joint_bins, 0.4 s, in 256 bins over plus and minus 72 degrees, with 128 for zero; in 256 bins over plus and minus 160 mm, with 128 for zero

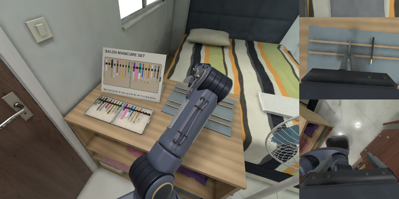R joints 24 -25 26 104 -9 98 -2, 241 -259 322, 0 0 -100, 0 -100 0, 110. L joints 10 50 -52 62 29 51 -13, 546 587 51, 23 19 -95, 64 -77 0, 8. Torso joints 443. Base. Head 67 44. Camera 4 76 660, 28 66 -70, 92 -39 0

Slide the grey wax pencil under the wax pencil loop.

128 128 128 128 128 128 128 255 130 130 129 127 129 126 128 38 128 128 128 128 128 128
